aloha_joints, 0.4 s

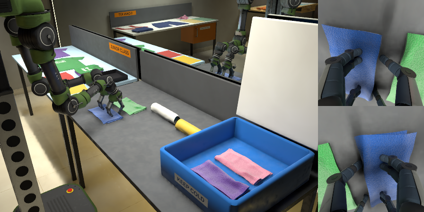R joints -28 7 91 -16 -70 -150, 497 -18 821, -14 0 -99, -99 0 14, 39, tips 0 -28 146, 12 28 146, -12 27 146. L joints -16 2 97 -9 -68 -163, 499 116 821, -14 0 -99, 99 1 -14, 39, tips 0 28 145, 12 -28 147, -12 -28 146. Torso joints 668. Base. Camera -206 -1568 1644, 51 75 -42, 82 -57 -4
[-0.273, 0.028, 1.699, -0.158, -1.188, -2.845, 0.31, 0.000, 0.028, 0.145, 0.012, -0.028, 0.147, -0.012, -0.028, 0.146, -0.496, 0.121, 1.590, -0.275, -1.215, -2.620, 0.31, 0.000, -0.028, 0.146, 0.012, 0.028, 0.146, -0.012, 0.027, 0.146, 0.668, 0.000, 0.000, 0.000]

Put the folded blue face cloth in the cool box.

[-0.271, 0.030, 1.687, -0.158, -1.180, -2.844, 0.32, 0.000, 0.030, 0.146, 0.012, -0.028, 0.147, -0.012, -0.027, 0.146, -0.496, 0.122, 1.576, -0.273, -1.207, -2.618, 0.32, 0.000, -0.029, 0.145, 0.012, 0.028, 0.147, -0.012, 0.028, 0.147, 0.668, 0.000, 0.000, 0.000]
